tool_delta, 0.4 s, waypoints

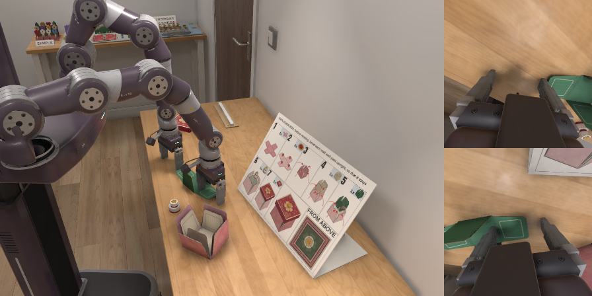R -44 822 986, -1 100 0, 63 1 -78, 93. L -197 822 1174, 0 100 0, 63 1 -77, 93. Base. Camera 835, 0 55 84, 100 1 0

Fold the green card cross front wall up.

R500500505499500500501 L500509495500500500501 B500500500
